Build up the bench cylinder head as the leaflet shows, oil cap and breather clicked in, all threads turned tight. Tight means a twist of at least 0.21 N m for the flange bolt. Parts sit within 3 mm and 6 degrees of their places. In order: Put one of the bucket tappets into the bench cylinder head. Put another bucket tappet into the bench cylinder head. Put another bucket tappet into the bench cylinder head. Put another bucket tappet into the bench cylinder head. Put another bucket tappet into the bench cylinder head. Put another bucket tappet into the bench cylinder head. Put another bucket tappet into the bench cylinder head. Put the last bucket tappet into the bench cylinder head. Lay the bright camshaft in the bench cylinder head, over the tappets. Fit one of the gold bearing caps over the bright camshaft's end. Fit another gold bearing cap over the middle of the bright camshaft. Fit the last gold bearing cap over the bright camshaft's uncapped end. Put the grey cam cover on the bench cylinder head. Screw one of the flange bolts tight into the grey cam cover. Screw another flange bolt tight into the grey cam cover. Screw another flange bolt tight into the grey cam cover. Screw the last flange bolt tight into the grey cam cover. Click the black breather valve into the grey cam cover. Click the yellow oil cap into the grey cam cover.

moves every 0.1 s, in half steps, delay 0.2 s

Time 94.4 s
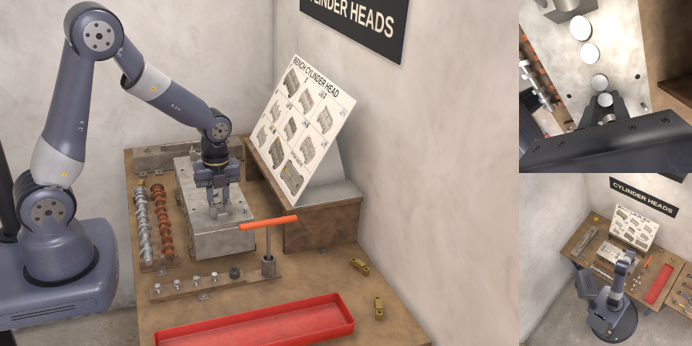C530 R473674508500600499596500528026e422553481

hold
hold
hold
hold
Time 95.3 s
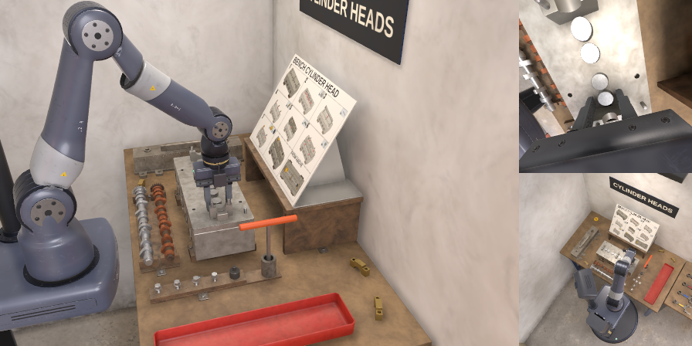C530 R473671508500600500596500528040e420553480

R432464524
R409494532
R399510538
R397514539
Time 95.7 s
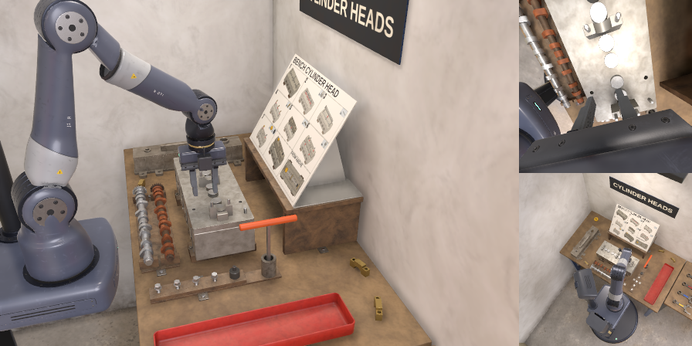C530 R459664513500600500596500528040e408548477

R400516537500500500500
R398516537
R398518537
R403524536
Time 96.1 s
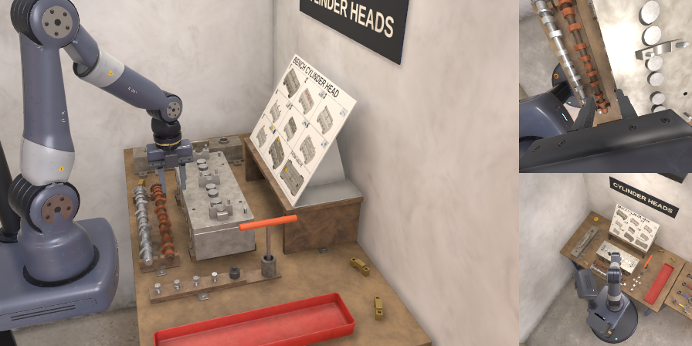C530 R437667522501600499596500528040e400547478

R416538533
R432556528
R455568517
R476572508
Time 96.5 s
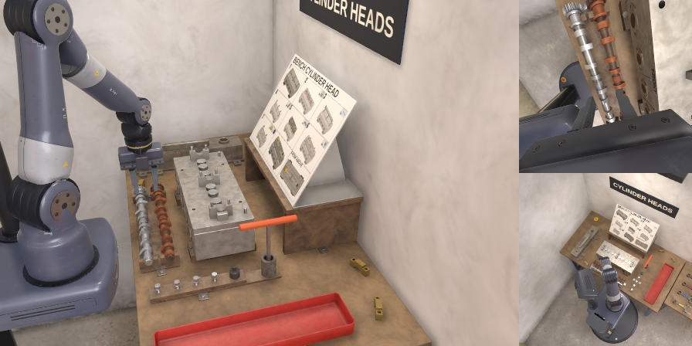C530 R419676530501600499596500528040e398548486

R489558503
R497538501
R501516498
hold
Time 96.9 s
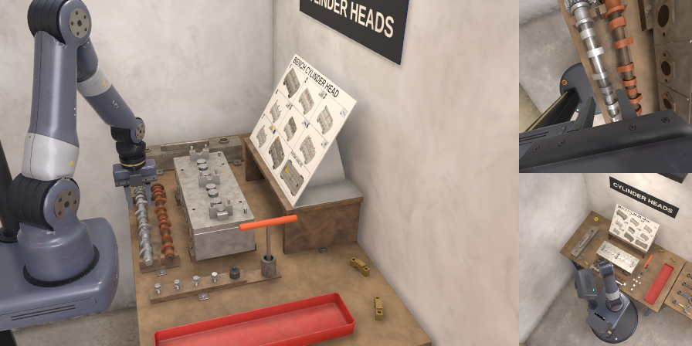C530 R415688531500600499596500528040e401553498

R499500497
hold
hold
R501498498
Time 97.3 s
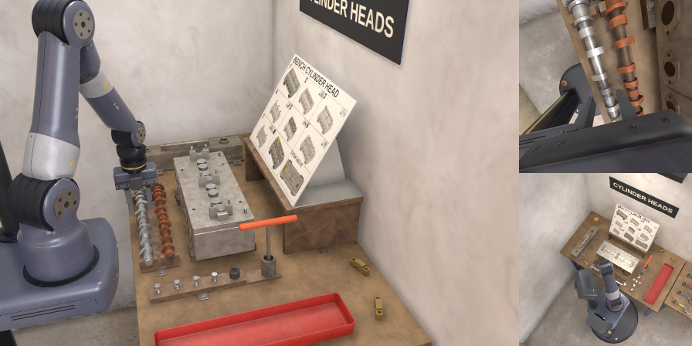C530 R415689531500600500596500528040e402553499

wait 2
R501512498500498500500
R503524499
R504534502
R502538501
R501536498
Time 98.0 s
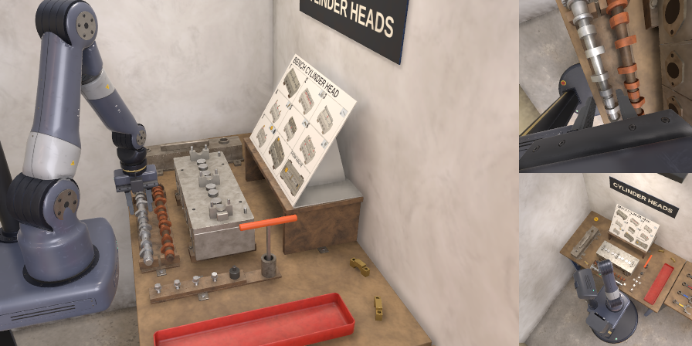C530 R416692531500600500596500529040e404556503

R499526497
R499514497
hold
hold
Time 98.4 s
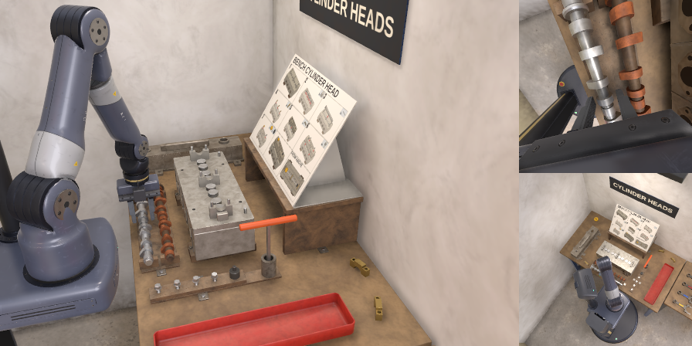C530 R416699531500600499596500529040e406560509

R501498498
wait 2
R501500498502500501470
hold
R499498497500500500500
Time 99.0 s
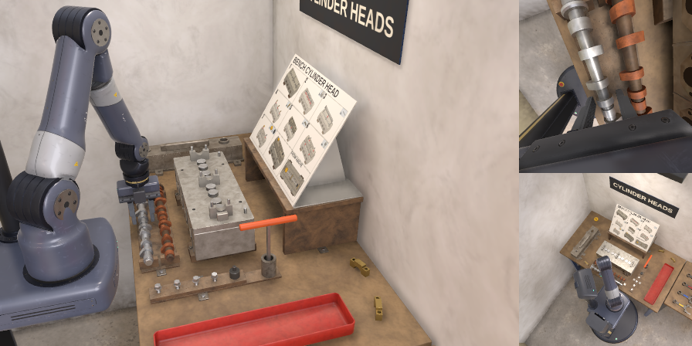C530 R416699531500600500596500529039e406560509

hold
hold
hold
R501486498
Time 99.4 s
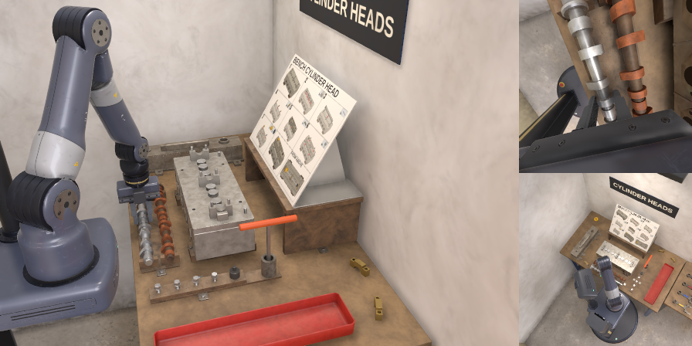C530 R416700531500600500596500528029e406560509

R501468498
R501436498
R500410500
R504386502
R510380503
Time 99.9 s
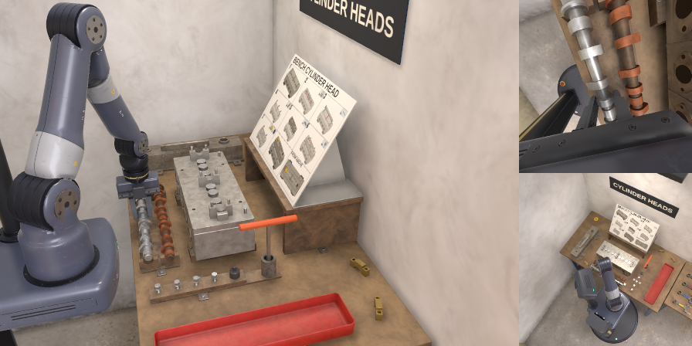C530 R416692531500600499596500529029e402553499

R526388507
R543398513
R564414519
R582432524
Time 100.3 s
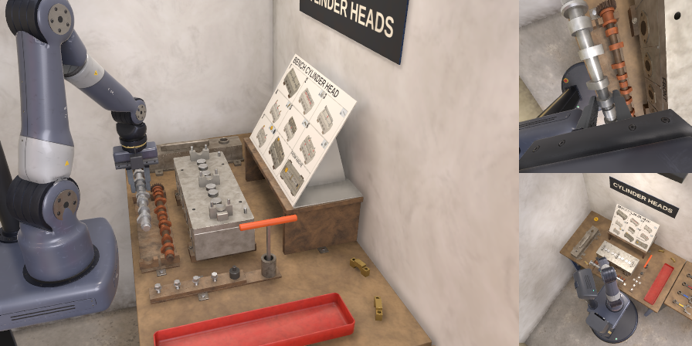C530 R420668532500600499596500529029e395546480

R595454529
R603470532
R605480531
R603484531
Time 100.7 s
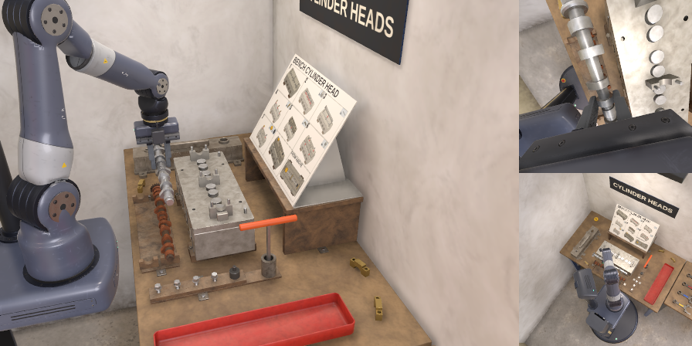C530 R438657538499600500596501529029e401548483

R587496524
R569506519
R539514511
R512516504
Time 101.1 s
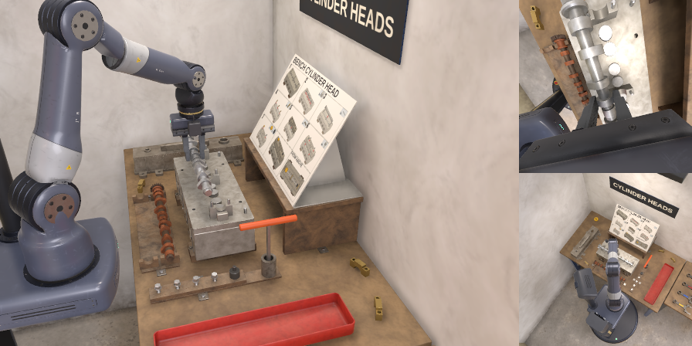C530 R459657544499600500596501529029e413553491

R498508499
hold
hold
hold
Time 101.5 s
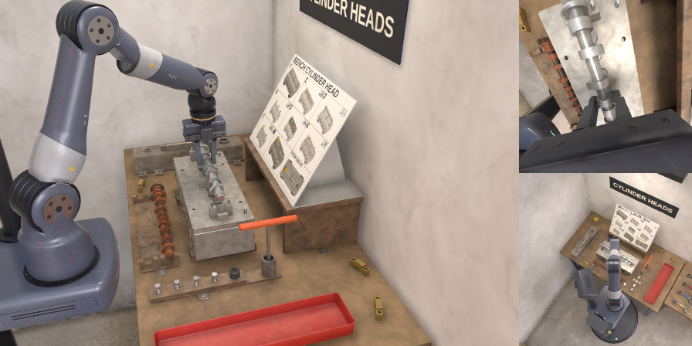C530 R462661545500600500596500529029e415555493

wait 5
R498490495
R496490494
hold
hold
hold
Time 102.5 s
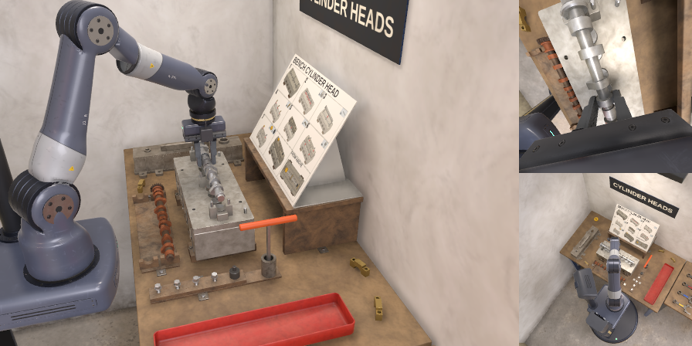C530 R462661545500600500596500529029e415554493

R500500496
R501510494
R501512494
R499508497
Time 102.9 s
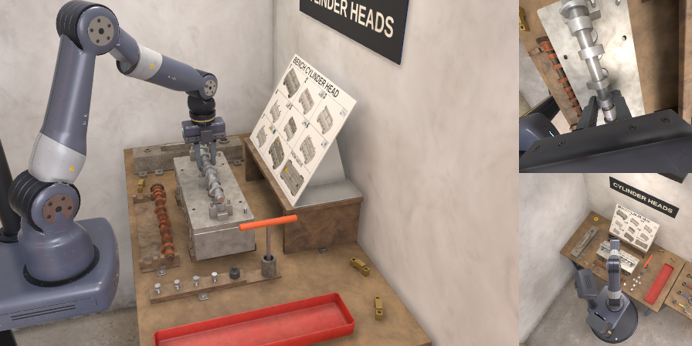C530 R462663544500600500596500529029e415555494

R497508496498500499500
R497508496
R499506497
R499502497
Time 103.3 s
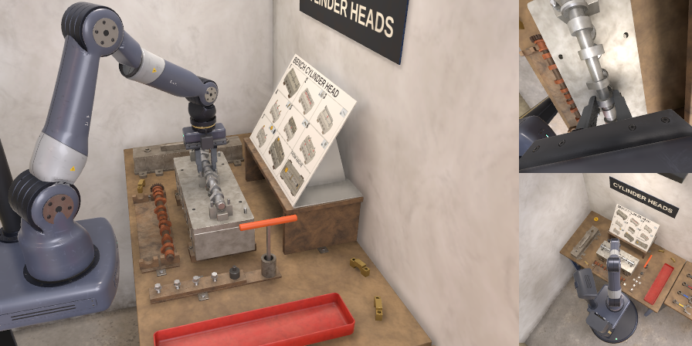C530 R462667544500600499596500529029e417556495

hold
hold
R497502496502500501540
R497502496502500501540
R497502496500500500540
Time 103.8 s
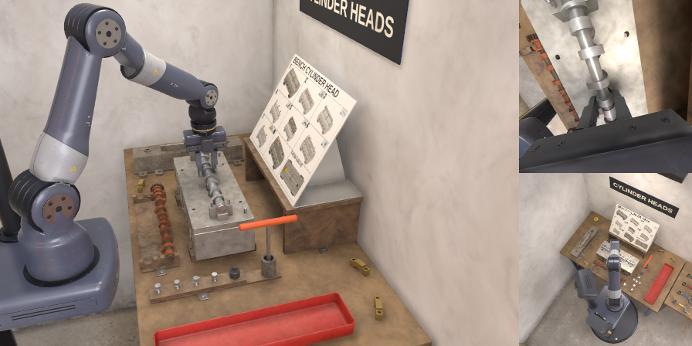C530 R462669544500600500596500528033e417557496

hold
hold
hold
hold
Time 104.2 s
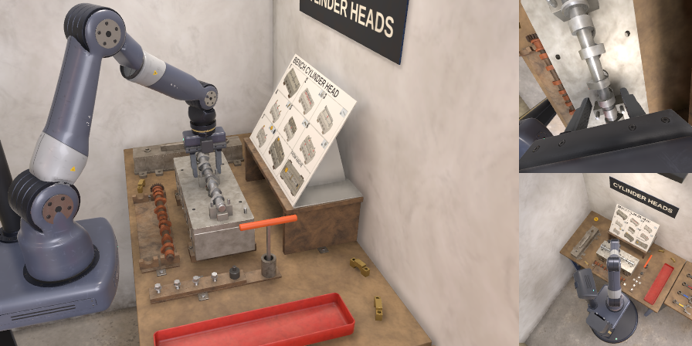C530 R462669544500600500596500528069e417557496

hold
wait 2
R499486497
R498470499500498500500
R487448507500492500500
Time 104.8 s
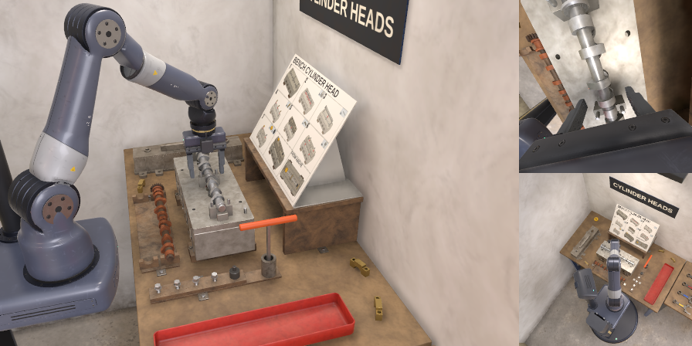C530 R462669544500600500596500528073e417556496

R471436517500482500500
R444452534500468500500
R421478549500454500500
R411494556500448500500
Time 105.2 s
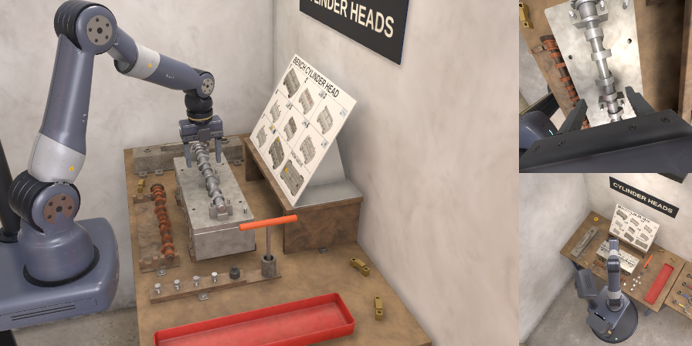C530 R458658547500600500593500538073e411553493

R408498556502444501500
R411498556502446501500
R410498557502446501500
R413500556500446500500
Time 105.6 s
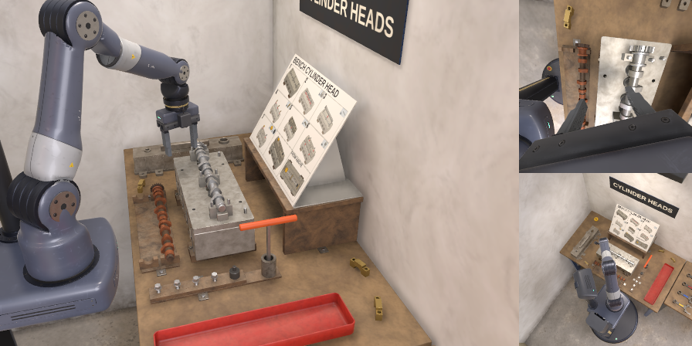C530 R439657560501600500571500571073e404553497

R413502556500446500500
R416510554501448503500
R421520549501452503500
R431536543502458501500
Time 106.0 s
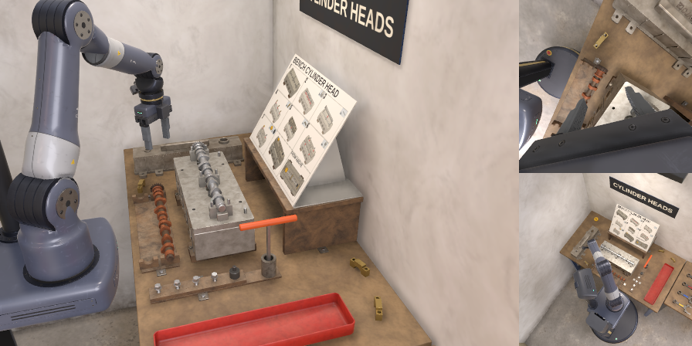C530 R419657574501600500536500593073e398556505

R440552539502464501500
R456564529502472501500
R468570519500480500500
R478574511500488500500
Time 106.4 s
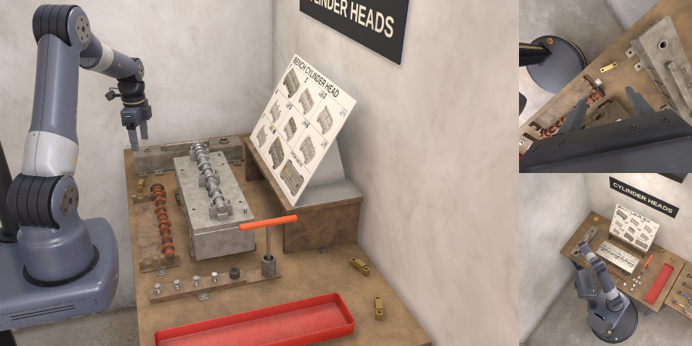C530 R405667583500600500506500600073e394561515

R490576506502494501500
R497572501
R499566497
R499552497
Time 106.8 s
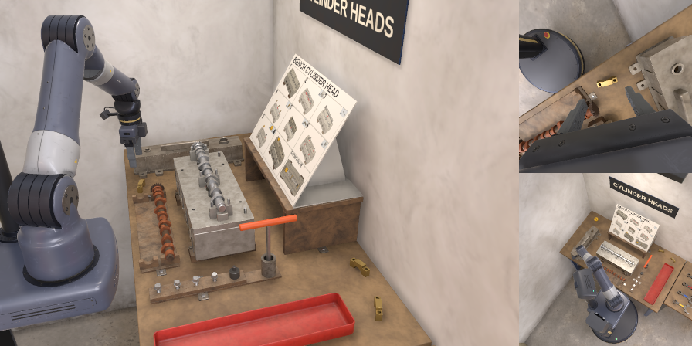C530 R401683586500600500498500600073e394569524

R500534500500500500500
R500516500
hold
hold
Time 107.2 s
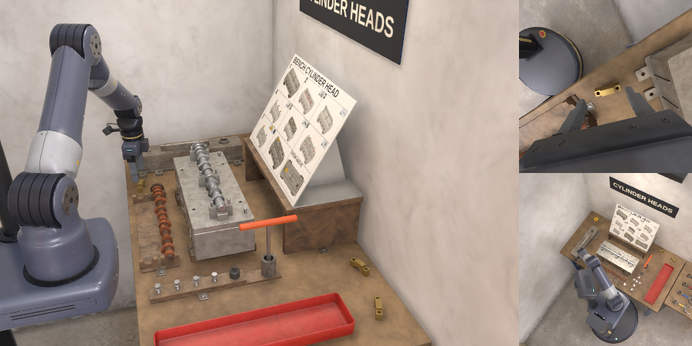C530 R401694586500600500498500600073e394573528

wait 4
R503498499
hold
hold
hold
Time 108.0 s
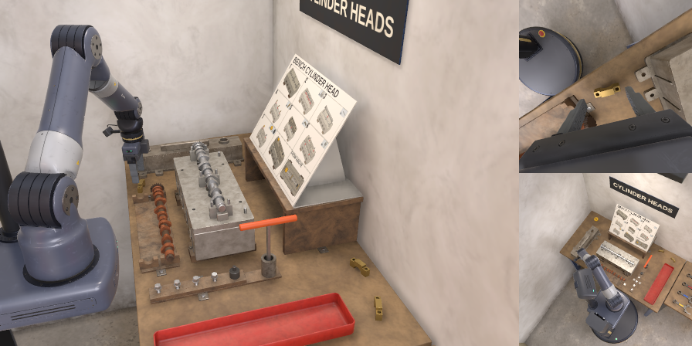C530 R401694586500600500498500600073e394573528

R501510498
R503524499
R504536502
R503538504
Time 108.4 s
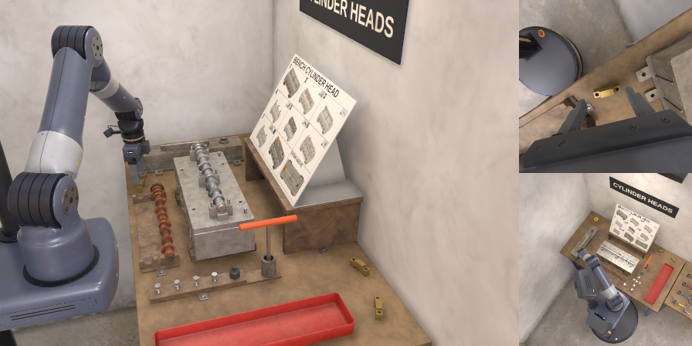C530 R401696586500600500498500600073e395575530

R502534501
R501526498
R501512498
R501502498
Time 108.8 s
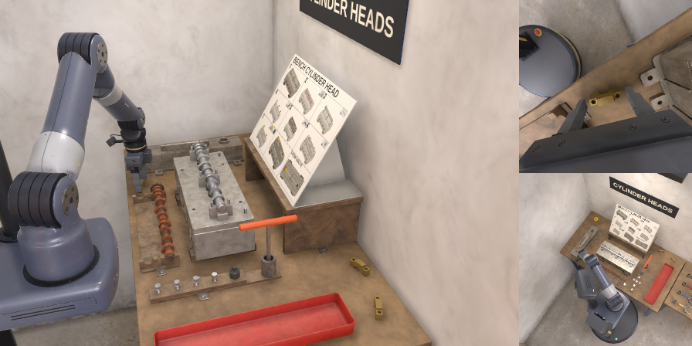C530 R402704587500600500498500600073e395579533

hold
hold
R499498497500500500472
hold
hold
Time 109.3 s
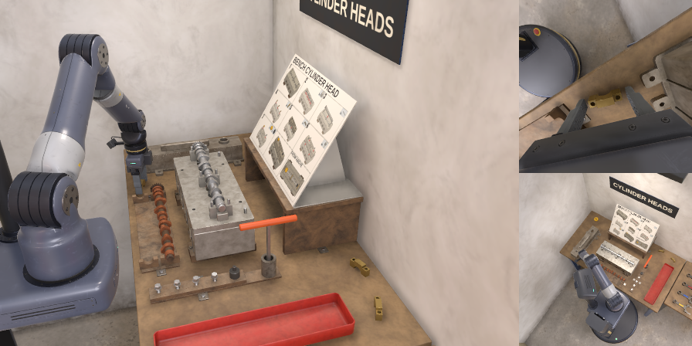C530 R402704587500600500498500600069e395580534

hold
hold
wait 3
R500486500
R500468500
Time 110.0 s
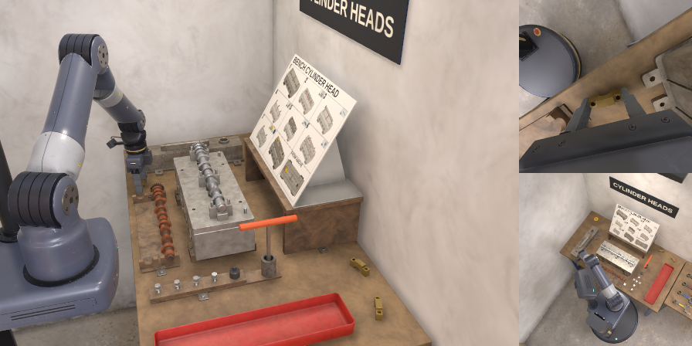C530 R402704587500600500498500600056e395579534

R501442498
R501418498
R502400496
R504394497500502500500
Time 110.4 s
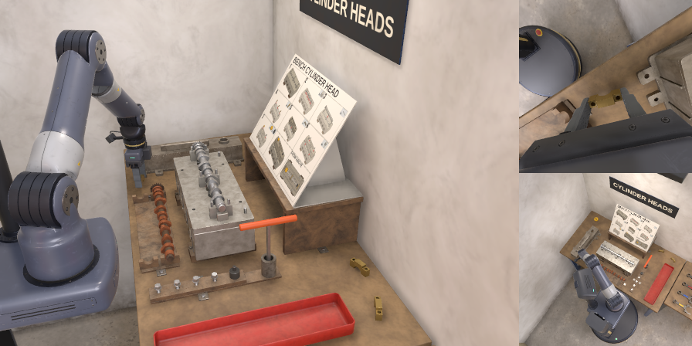C530 R402695587500600500498500600056e395573528

R511392497500510500500
R523394494500518500500
R544402489499532502500
R563416487499546502500
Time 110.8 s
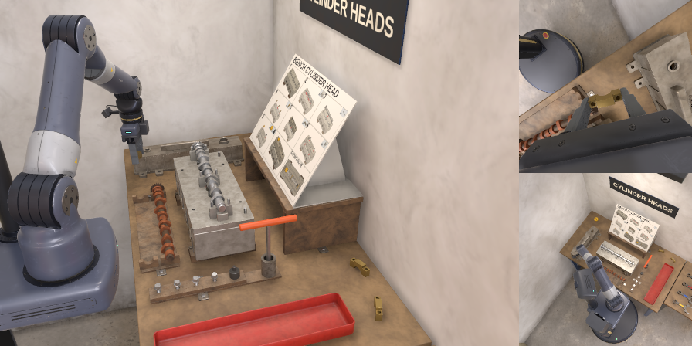C530 R404672587500600500503500600056e394563516

R582438486500558500500
R594456483498568499500
R600474479498574499500
R602486480500576500500
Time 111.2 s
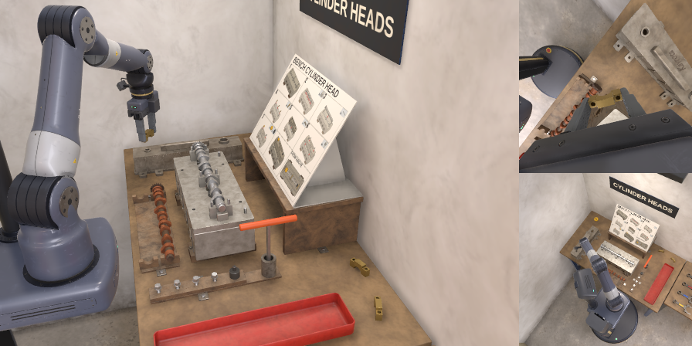C530 R419656584499600500540500592056e400559510

R605492480500578500500
R599494481499574497500
R585506483499562497500
R565518486500548500500
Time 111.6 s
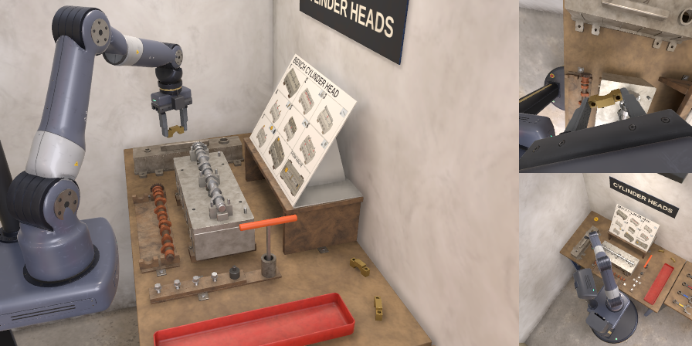C530 R441653579499600500583501555056e409561509

R536526491500528500500
R509526496
R499516497
hold
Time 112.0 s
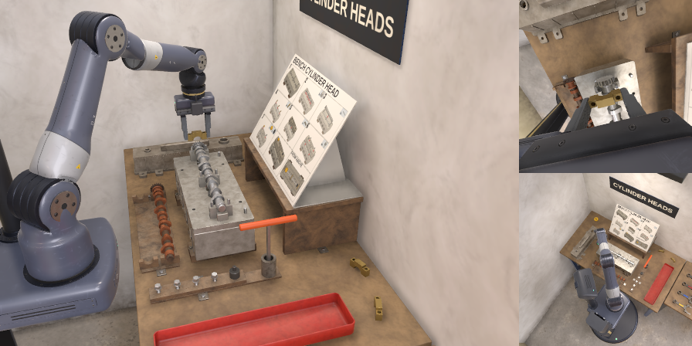C530 R453657577499600500596501527056e414563511

hold
hold
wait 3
R498506499
R500514500500498500500
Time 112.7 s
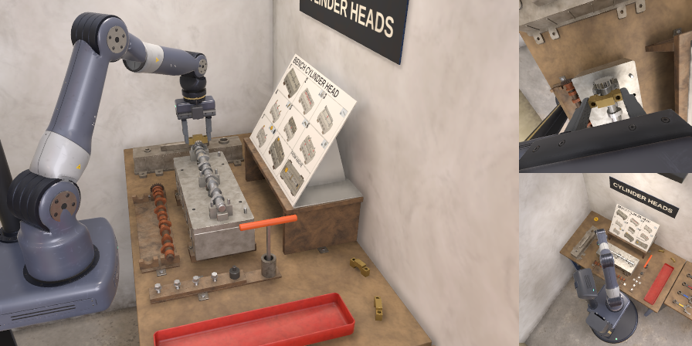C530 R453659577500600500596500528056e414564511

R500516500
R500514500
R499514497
R499514497
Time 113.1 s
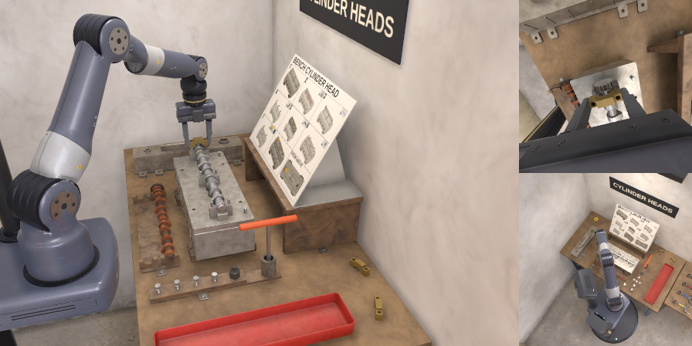C530 R453662578500600500596500529056e415565512

R499512497
R499508497
hold
hold
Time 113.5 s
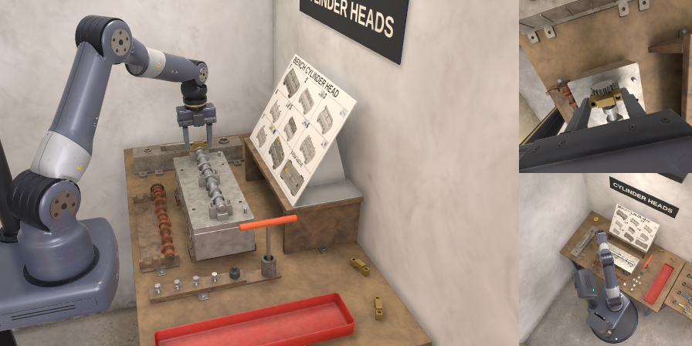C530 R453665578500600500596500529056e416566513

hold
hold
R496500498
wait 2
R497500496500500500517
hold
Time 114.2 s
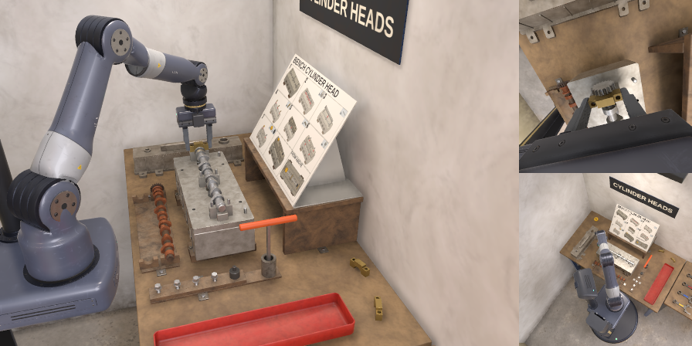C530 R453665578500600500596500529056e416566513

hold
hold
hold
hold
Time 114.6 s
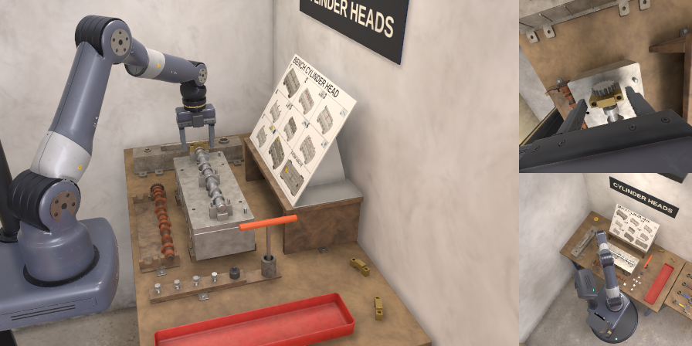C530 R452665577500600500596500529073e415566513

R499484497
R500466496
R508444484500504500500
R521432468502510501500
R539442441502518501500
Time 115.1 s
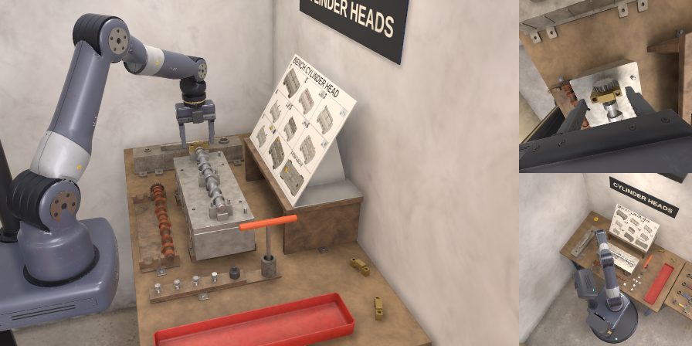C530 R453659576500600499596500527073e415563510

R554462420502524501500
R562476410503528499500
R564480409504528500500
R563480408503528499500
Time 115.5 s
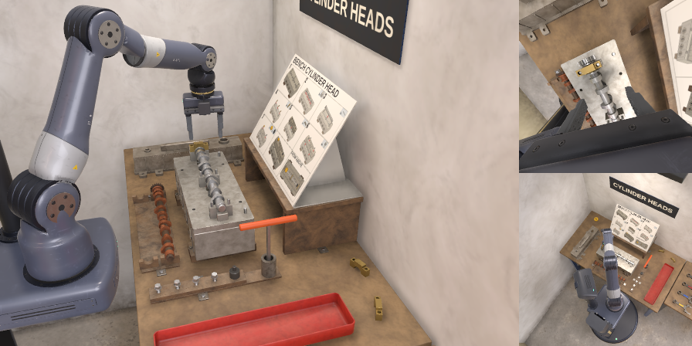C530 R464649561500600502599500511073e415557499

R562480410503528499500
R565482412503528499500
R571480410503528499500
R571480415502528501500
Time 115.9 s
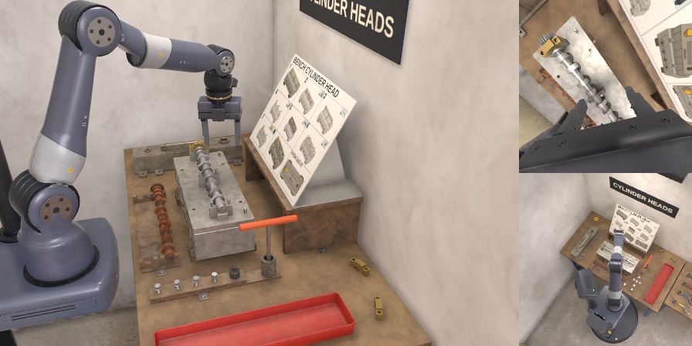C530 R478645541501600505599500489073e418554488

R573480418503530499500
R579480421503530499500
R582480423503530499500
R585480427501528498500
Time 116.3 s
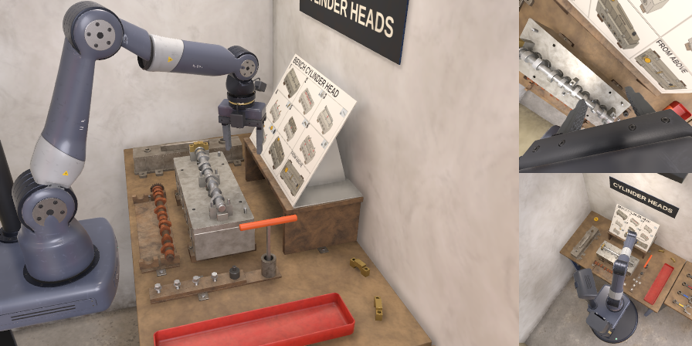C530 R494641524502600507595501468073e423554482

R587480430502528496500
R587480435502528496500
R590480438504528497500
R594480440504530497500
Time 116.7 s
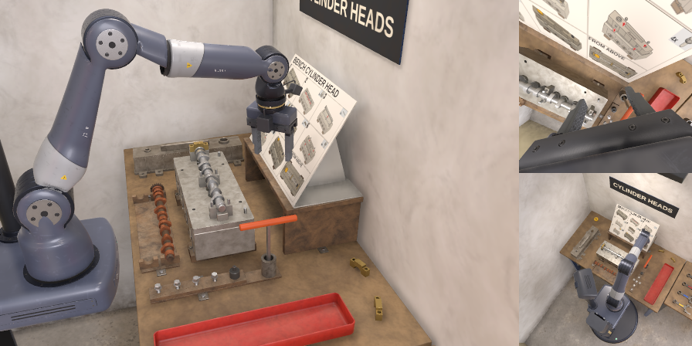C530 R513637508504600508586500448073e432558477

R592482444501528498500
R594480443501528498500
R594482445502528496500
R593492446502528496500
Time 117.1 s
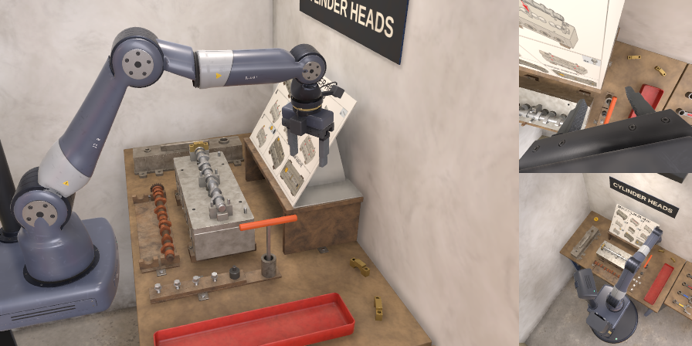C530 R533633495507599508572501431073e446568474

R586508450502524496500
R565536466502516496500
R542558483501510498500
R525570495
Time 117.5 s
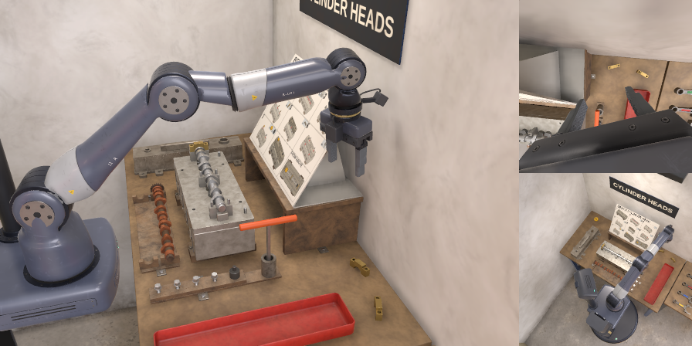C530 R551635485510599508559501419073e461584471

R513574500
R511574501499500497500
R511576501
R511574501
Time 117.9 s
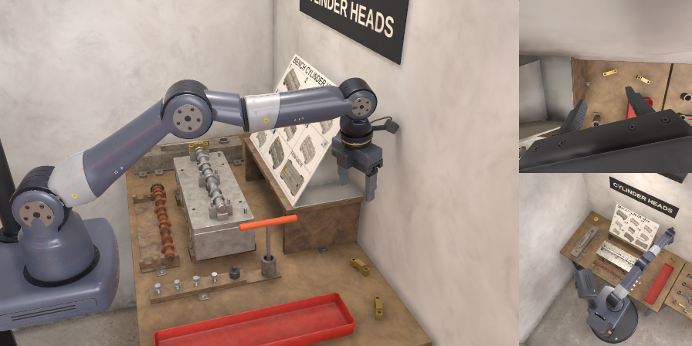C530 R556652484511599508557500418073e465590471

R511574501
R513574502
R511576501
R511574501
